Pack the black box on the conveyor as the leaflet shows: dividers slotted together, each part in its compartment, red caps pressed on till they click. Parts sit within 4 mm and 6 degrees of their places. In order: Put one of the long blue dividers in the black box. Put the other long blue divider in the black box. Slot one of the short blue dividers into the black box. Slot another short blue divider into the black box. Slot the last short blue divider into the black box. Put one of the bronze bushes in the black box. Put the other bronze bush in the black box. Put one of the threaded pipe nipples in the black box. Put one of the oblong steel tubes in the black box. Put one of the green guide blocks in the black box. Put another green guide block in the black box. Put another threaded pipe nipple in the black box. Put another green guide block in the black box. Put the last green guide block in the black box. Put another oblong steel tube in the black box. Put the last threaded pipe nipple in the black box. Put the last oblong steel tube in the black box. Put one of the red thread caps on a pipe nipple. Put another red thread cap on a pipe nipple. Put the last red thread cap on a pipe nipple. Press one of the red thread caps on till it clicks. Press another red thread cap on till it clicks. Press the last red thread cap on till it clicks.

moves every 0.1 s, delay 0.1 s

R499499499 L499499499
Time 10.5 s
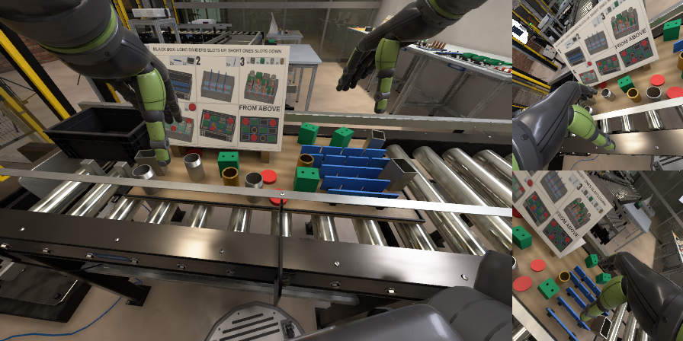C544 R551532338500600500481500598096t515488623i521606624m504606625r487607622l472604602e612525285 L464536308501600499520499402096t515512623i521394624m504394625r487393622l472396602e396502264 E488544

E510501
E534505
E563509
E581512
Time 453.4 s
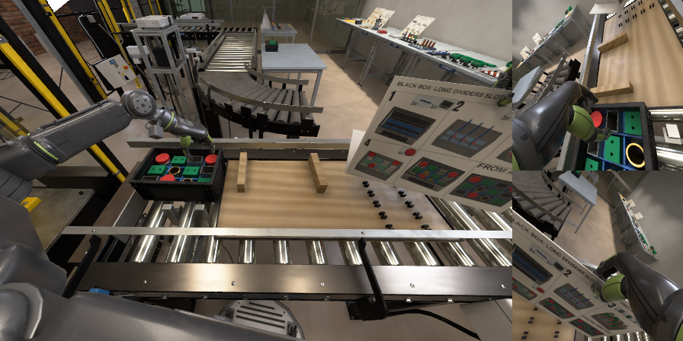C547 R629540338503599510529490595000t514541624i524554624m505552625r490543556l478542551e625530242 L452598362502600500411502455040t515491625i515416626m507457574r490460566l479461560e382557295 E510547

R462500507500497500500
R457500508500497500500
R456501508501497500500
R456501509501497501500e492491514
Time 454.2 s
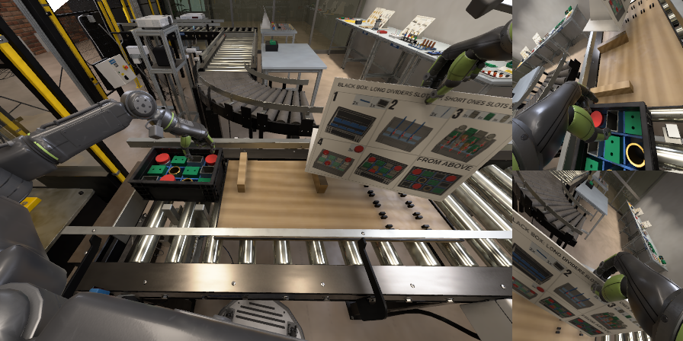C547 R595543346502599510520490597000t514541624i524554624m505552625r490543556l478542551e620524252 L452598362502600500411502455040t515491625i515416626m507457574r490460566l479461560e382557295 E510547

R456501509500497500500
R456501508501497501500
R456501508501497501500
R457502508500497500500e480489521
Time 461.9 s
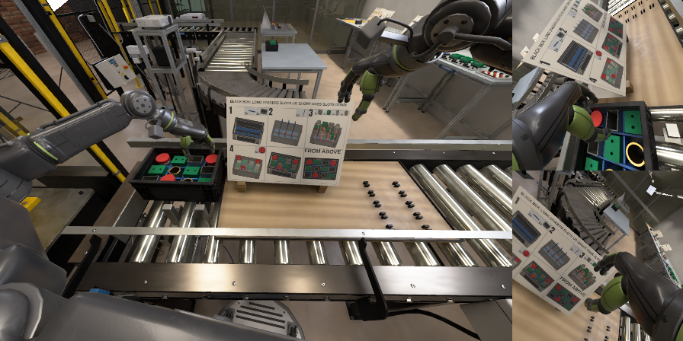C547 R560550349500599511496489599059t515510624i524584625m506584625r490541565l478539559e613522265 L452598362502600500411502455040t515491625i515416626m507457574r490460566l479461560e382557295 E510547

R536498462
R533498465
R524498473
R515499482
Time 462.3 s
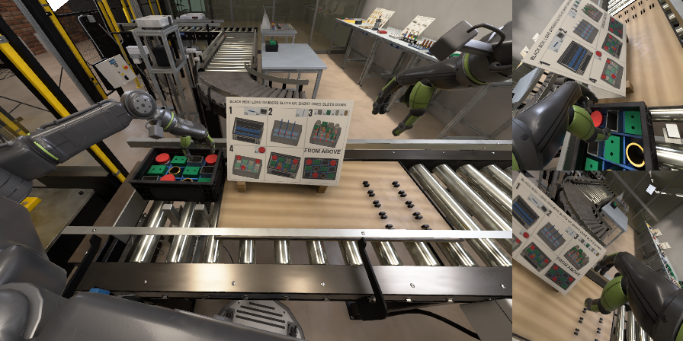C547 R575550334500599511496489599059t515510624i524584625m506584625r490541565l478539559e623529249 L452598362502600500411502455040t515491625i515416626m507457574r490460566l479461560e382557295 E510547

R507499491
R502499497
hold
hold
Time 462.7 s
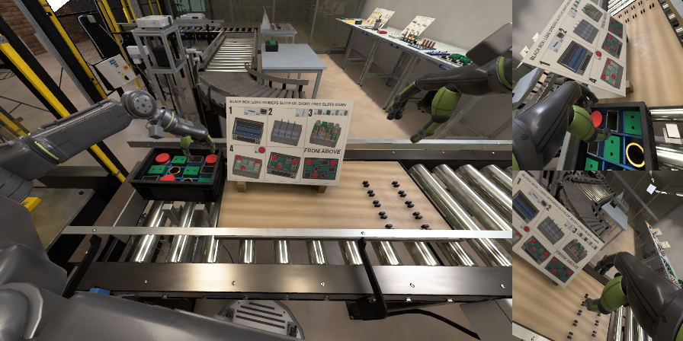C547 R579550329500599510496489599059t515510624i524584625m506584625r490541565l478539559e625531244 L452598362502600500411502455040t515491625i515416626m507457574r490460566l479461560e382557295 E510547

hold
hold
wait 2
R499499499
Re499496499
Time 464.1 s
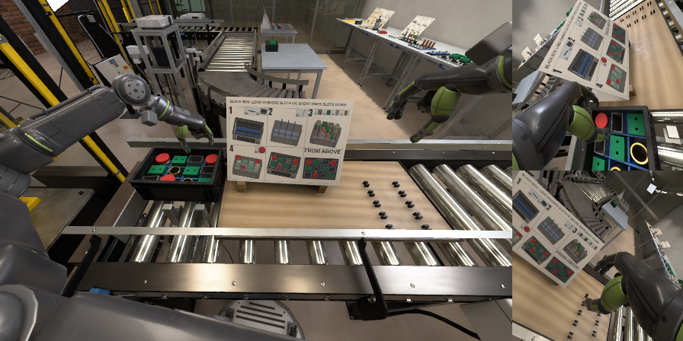C547 R579550329500599510496490599059t515510624i524584625m506584625r490541565l478539559e625530243 L452587362502600500411502455040t515491625i515416626m507457574r490460566l479461560e383555296 E510547

L500474499
L500483499
L500491499
hold
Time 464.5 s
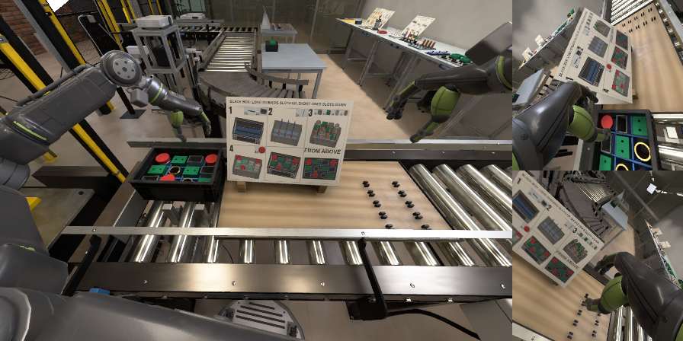C547 R579550329500599510496490599059t515510624i524584625m506584625r490541565l478539559e625530243 L452578362502600500411502455040t515491625i515416626m507457574r490460566l479461560e384552297 E510547

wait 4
L501499499
hold
hold
hold
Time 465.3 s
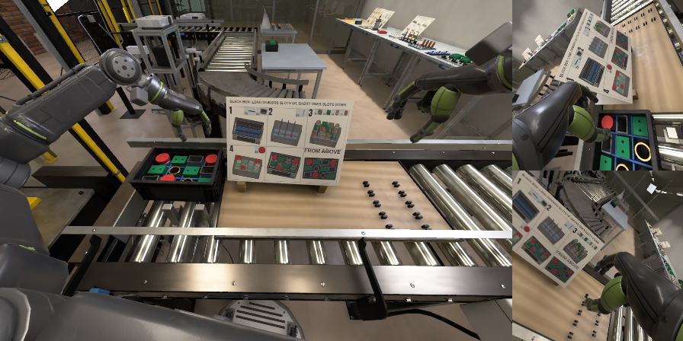C547 R579550329500599510496490599059t515510624i524584625m506584625r490541565l478539559e625530243 L452578362502600500411502455040t515491625i515416626m507457574r490460566l479461560e384551298 E510547

hold
hold
hold
hold
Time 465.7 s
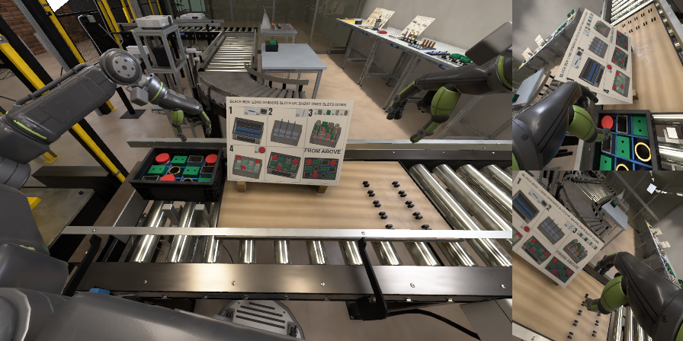C547 R579550329500599510496490599059t515510624i524584625m506584625r490541565l478539559e625530243 L452578362502600500411502455040t515491625i515416626m507457574r490460566l479461560e384551298 E510547

hold
hold
hold
hold
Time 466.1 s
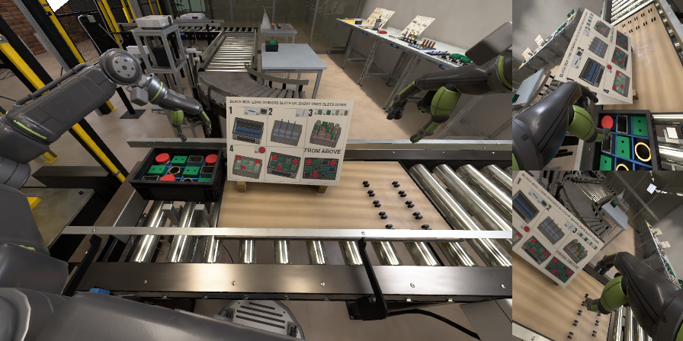C547 R579550329500599510496490599059t515510624i524584625m506584625r490541565l478539559e625530243 L452578362502600500411502455040t515491625i515416626m507457574r490460566l479461560e384551298 E510547

done
